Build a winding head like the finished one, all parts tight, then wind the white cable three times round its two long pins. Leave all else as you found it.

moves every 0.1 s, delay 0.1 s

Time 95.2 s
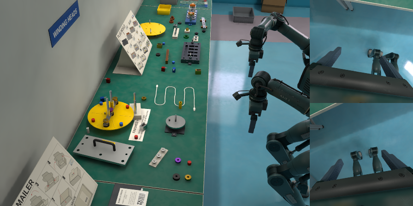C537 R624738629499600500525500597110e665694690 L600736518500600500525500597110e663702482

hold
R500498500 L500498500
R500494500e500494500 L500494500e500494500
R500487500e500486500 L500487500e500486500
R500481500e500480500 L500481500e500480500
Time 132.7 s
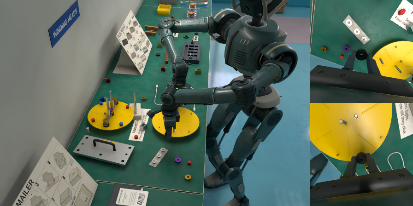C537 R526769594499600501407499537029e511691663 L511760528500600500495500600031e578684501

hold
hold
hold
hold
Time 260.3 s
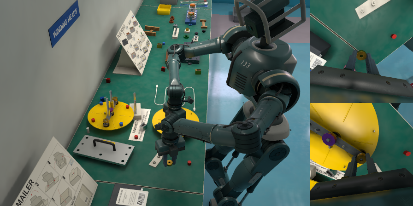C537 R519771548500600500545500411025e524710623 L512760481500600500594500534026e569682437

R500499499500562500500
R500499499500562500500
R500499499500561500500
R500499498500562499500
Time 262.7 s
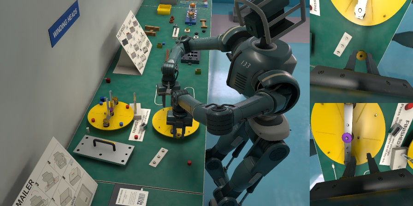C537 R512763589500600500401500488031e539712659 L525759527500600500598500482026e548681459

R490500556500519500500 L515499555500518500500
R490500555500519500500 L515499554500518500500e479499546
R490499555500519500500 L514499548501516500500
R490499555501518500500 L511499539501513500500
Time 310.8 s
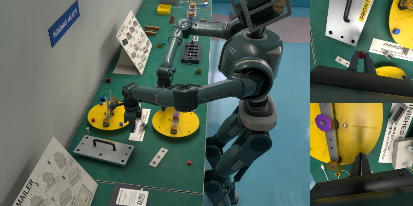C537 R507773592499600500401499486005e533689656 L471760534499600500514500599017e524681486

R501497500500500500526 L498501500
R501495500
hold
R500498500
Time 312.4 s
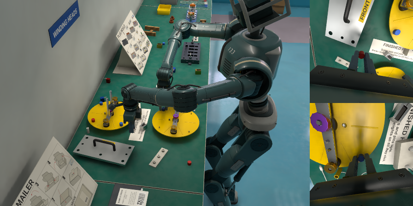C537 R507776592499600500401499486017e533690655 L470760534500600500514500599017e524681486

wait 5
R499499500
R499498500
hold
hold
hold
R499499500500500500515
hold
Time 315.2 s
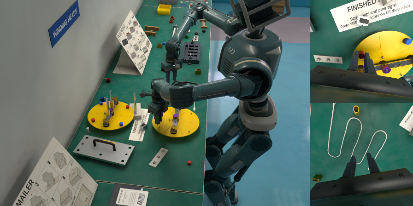C537 R520762642499600500415499447031e561680698 L501768557500600500560500580017e521681491

R514499556501486500500e544501524
R513499555500487500500
R513499556500487500500
R513500556500487500500
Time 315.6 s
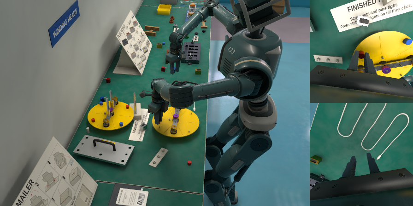C537 R526762668500600500428499431031e585681711 L501768557500600500560500580017e521681492

R513499556501486500500
R513500555501486500500
R513500556500486500500
R513499557500487500500
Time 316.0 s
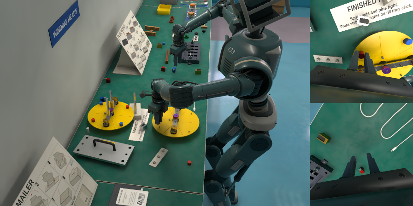C537 R531762689500600500441500420031e598684714 L501768557500600500560500580017e521681492

R513499556501487500500
R513500555501487500500
R513500555500486501500
R513499556500486501500
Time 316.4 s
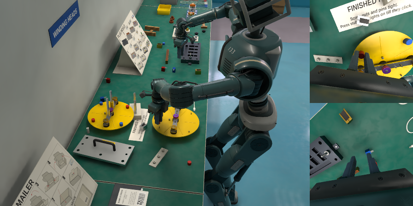C537 R538762715500600500459500409031e611687714 L501768557500600500560500580017e521681492

R513499557501486500500
R512499556501487500500
R512499554501487500500
R511499549501488500500
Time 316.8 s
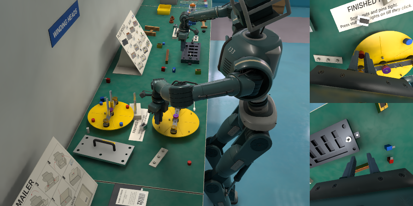C537 R544761739500600500477500403031e612688714 L501768557500600500560500580017e521681492

R509499540501490500500
R506500525501494500500
hold
hold
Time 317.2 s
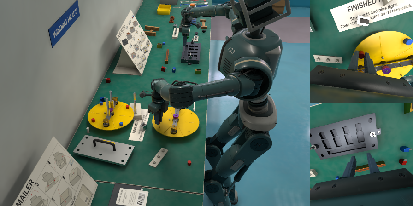C537 R547761753500600500488500401031e609687715 L501768557500600500560500580017e521681492

hold
hold
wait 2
R499501499
hold
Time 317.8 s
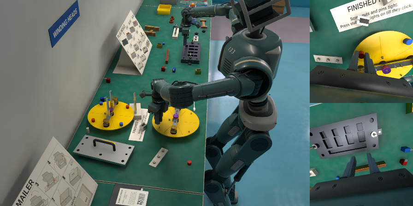C537 R547761753500600501488501401031e609687715 L501768557500600500560500580017e521681492

hold
hold
L504505497
L507510495501500499500
L506511496
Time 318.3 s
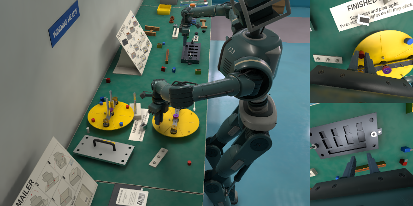C537 R547762753500600501488501401031e609687715 L503770556500600500559500580017e521682491

L500508500
L498507501
L498506501
L499505500
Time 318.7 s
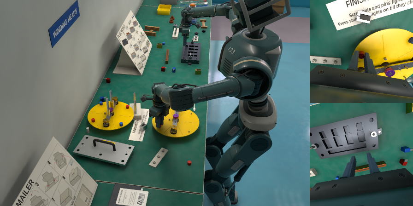C537 R547762753500600501488501401031e609687715 L503773556501600501560499580017e521684491

L499505500
hold
hold
hold
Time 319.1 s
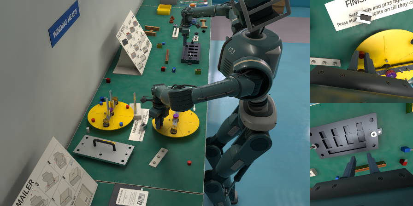C537 R547761753500600501488501401031e609687715 L502775556501600501560499580016e521685492

L501501500
L500502500500500500515
hold
L500501500
hold
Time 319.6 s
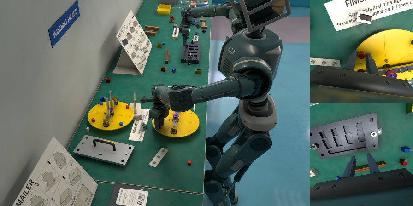C537 R547761753500600501488501401031e609687715 L502775556501600501560499580031e521685492

L500499500
L500493500
L500487500500500500476
L500489500
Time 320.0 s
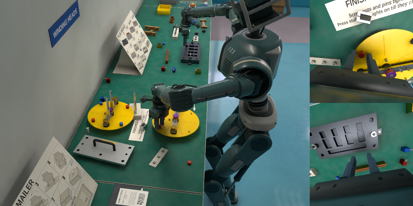C537 R547761753500600501488501401031e609687715 L502773556501600501560499580027e521684491

hold
hold
hold
hold
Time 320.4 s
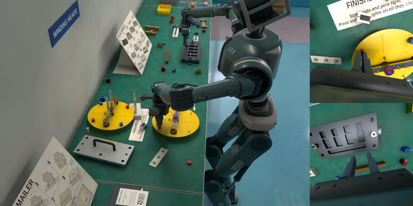C537 R547761753500600501488501401031e609687715 L502771556501600501560499580005e521683491

L500501500
L500505500
L500510500
L500513500
L501516500
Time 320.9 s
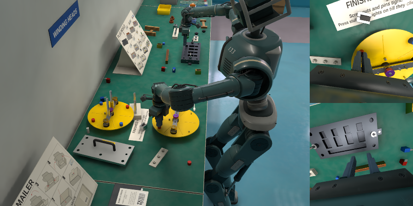C537 R547761753500600501488501401031e609687715 L502773556500600501560499580005e521684491

L501517500
L501515500
L501506500
L500498500500500499526
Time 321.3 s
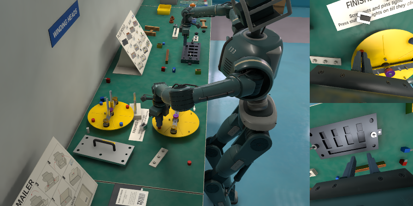C537 R548761753500600501488501401031e609687715 L502773556500600500560500580005e521684491

L500496500
hold
R501499500
hold
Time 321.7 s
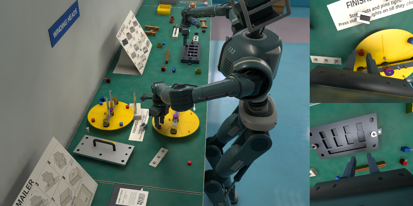C537 R547761753500600501488501401031e609688715 L502772556501600500560499580031e521684491

L500500500
L500501500
L500508500
L500514500
L501512500
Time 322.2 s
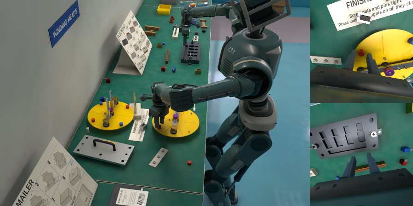C537 R547761753500600501488501401031e609687715 L502774556501600501560499580031e521685491

hold
hold
hold
L499500500500500500469
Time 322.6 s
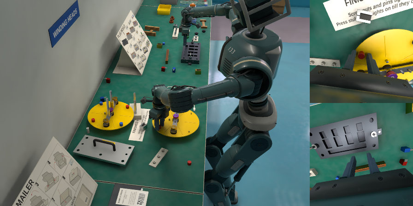C537 R547761753500600501488501401031e609687715 L502776556501600500559499580031e521686492

hold
L500500500
hold
hold
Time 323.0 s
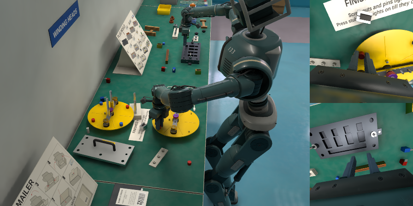C537 R547761753500600501488501401031e609687715 L502776556501600500559499580017e521686492

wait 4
L500499500
hold
hold
hold
L500500500500500500515
hold
hold
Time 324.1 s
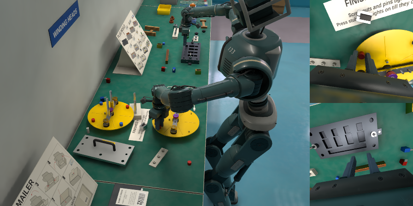C537 R547761753500600501488501401031e609687715 L502776556501600501559499580031e521686492

hold
L500498499
L501483498
L502467493500497501494e507479488
L506466478500490501500
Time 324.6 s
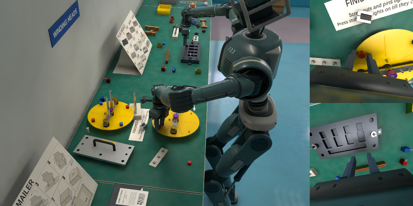C537 R547761753500600501488501401031e609687715 L502771556501600501559499581032e522682489

L511476461500484500500
L513487449500479499500
L514495446500477499500
L515499445499477500500
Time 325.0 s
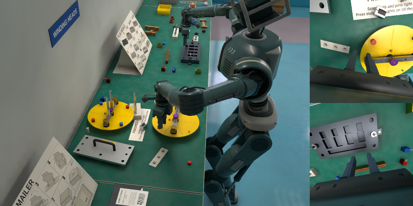C537 R547761753500600501488501401031e609688715 L507762539500600501538499593026e535679471

L515499446499477500500
L516499445499477500500
L516499445500477500500
L515499446500477500500
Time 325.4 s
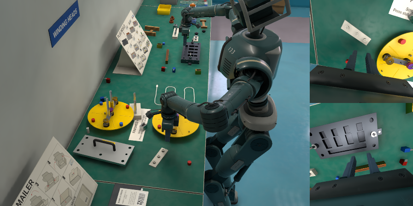C537 R547761753500600501488501401031e609688715 L512762519500600500509500600026e550682458

L514500446499477499500
L513500451499480500500
L511499461499484500500
L506499477499490500500
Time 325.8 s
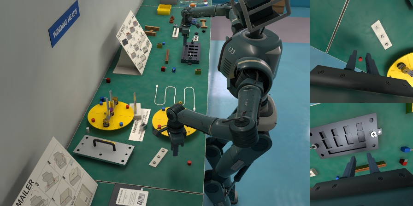C537 R547761753500600501488501401031e609688715 L519762495500600500475499597026e577689447

L502500491
hold
hold
hold
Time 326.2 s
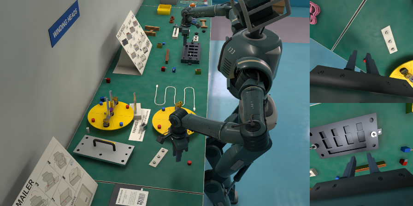C537 R547761753500600501488501401031e609688715 L520761491500600500469500595026e579690447

B499501495
B499501486
B498501476
B497501466
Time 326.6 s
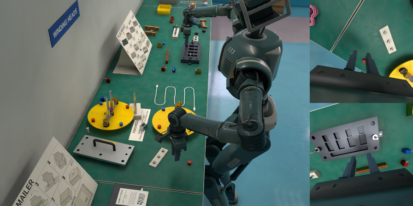C537 R554761754500600501485501401031e614688714 L517762494500600500473500596026e574690448

B497502456
B496503448
B495503439
B495503434
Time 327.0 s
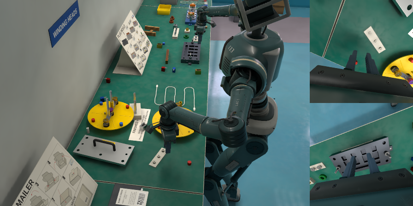C537 R577761759500600501473501404031e629688712 L508762505500600500485500599026e562690452

B495503428
B494504423
R500500500 B494504419
B494504416
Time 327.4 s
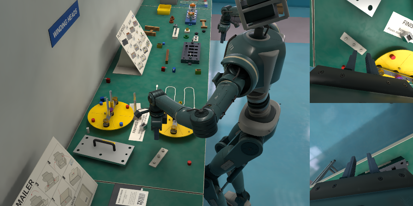C537 R624761760500600501450501413031e666688701 L496761530500600500509500600026e533690467

B494504415
B493504416
L500500500 B493504417
B494504421
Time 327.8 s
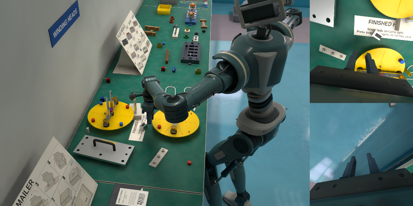C537 R671761749500600501431501428031e697688682 L490761558500600500533500594026e511689487

B495504426
B495503431
B495503437
B495503444
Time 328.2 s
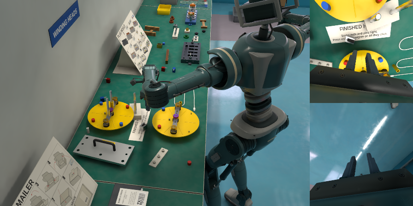C537 R703761735501600501419501442031e714688666 L490762579500600500550500587026e499689503

B496502453
B497502462
B498501472
B499501482
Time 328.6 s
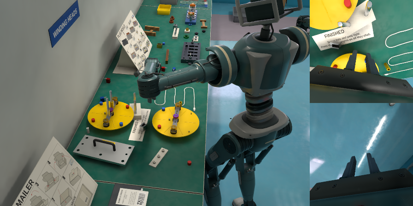C537 R724761720501600500412501453031e727688649 L493761594499600500561500580026e491689519

B500500492
hold
hold
hold
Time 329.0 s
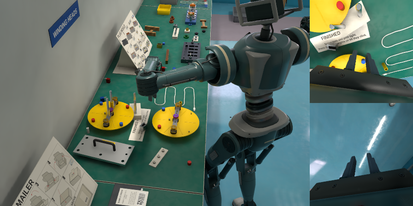C537 R727761718501600500411501455031e729688645 L493762596499600500562500578026e489689523

hold
L499483500500495501500
L498465499499490501500
L492454497499485502500
L485454493499483502500
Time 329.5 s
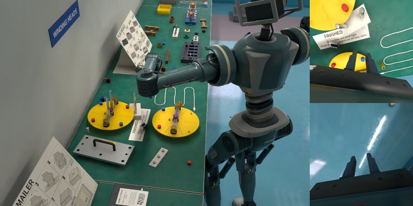C537 R727761718501600500411501455031e729688645 L493755596499600500557501582026e490690522

L474461489499481502500
L465471485499481502500
L456481481499482502500
L451490479499483503500
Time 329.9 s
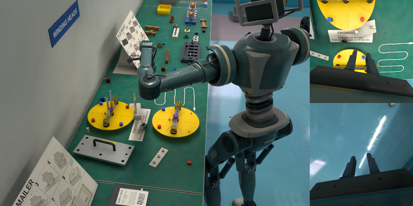C537 R727761718501600500411501455031e729688645 L483738592496600498534503594026e492690518

L449496478499484503500e504506495
L449499477499484503500
L448501477500485503500
L448501477500485503500
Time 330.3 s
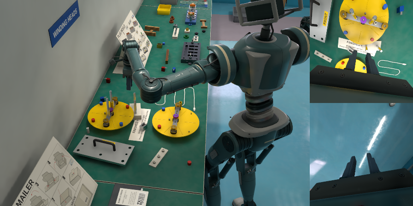C537 R727761718501600500411501455031e729688645 L460735582493600496507505600026e493692516

L448500478500485503500
L447500478499485503500
L447501478499485503500
L449503478499485503500
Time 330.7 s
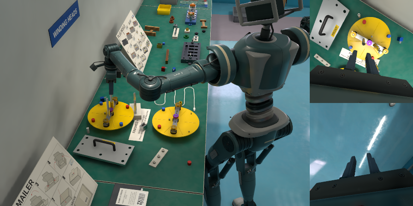C537 R727761718501600500411501455031e729688645 L441735574492600494488505599026e492690518

L452510479500484504500
L455520480500483504500
L465534484500482504500
L476545488500483505500
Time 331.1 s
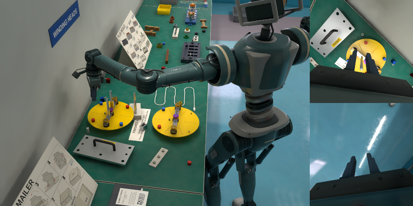C537 R727761718501600500411501455031e729688645 L419741564490599492462504592026e487687528

L484552490500484505500
L490552493500485504500
L493546495500487503500
Re500501500 L495535496500491503500e496504517
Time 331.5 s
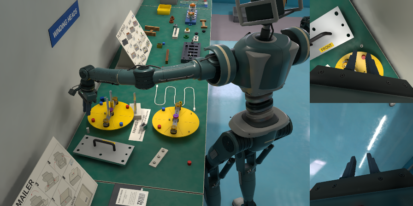C537 R727761718501600500411501455031e729688645 L413762560487599489441502581026e485689535

L497518498501495502500
L498506499
L500501500500500500500
hold
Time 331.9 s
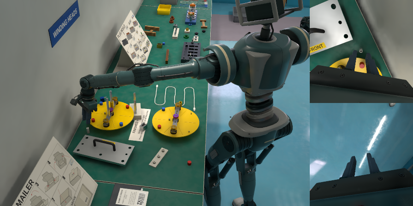C537 R727761718501600500411501455031e729688645 L412769559486598489436500577026e484689538

L500502500
L500511501
L500521501501500500500
L500523501
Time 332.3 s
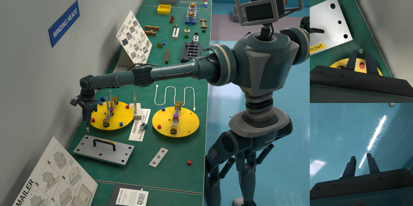C537 R727761718501600500411501455031e729688645 L412772560486598489436500577026e484691540

L500518500
L500515501
L500514500
L500514500
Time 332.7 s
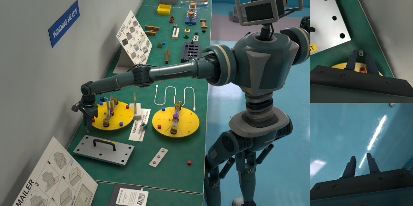C537 R727761718501600500411501455031e729688645 L412780560486598489436499577026e484694544

L500513500
L500508500
hold
hold
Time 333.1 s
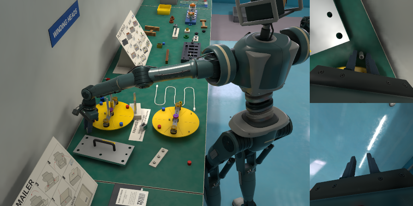C537 R727761718501600500411501455031e729688645 L412784560486598489436499577026e484696546

L500499500500500500475
hold
L500500500
hold
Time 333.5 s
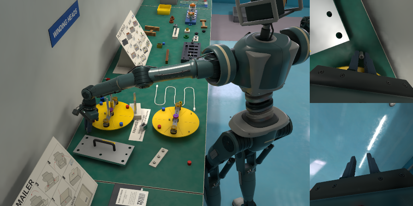C537 R727761718501600500411501455031e729688645 L412784560486598489436499577012e484696546

L500497500
L502483502
L505467504
L507454505
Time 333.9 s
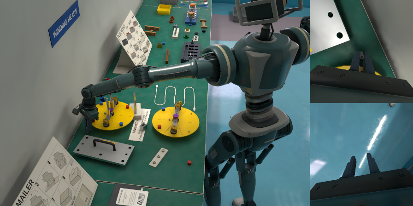C537 R727761718501600500411501455031e729688645 L412782560486598489436499577011e484694544

L508449506
L507447506500500499500
L507447506
L509447507
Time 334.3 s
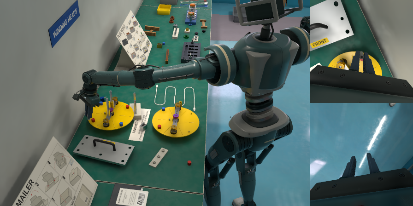C537 R727761718501600500411501455031e729688645 L415758563486598490436499577011e486687530

L513448510500501500500
L520454515500502499500
L528462521500503498500
L536474527500504498500
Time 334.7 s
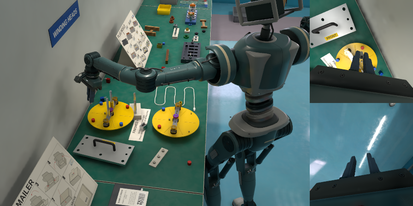C537 R727761718501600500411501455031e729688645 L422737568486599490438499578011e488687525

L542486530501506498500
L545495532501506497500
L546499533501506497500
L546501534501506497500
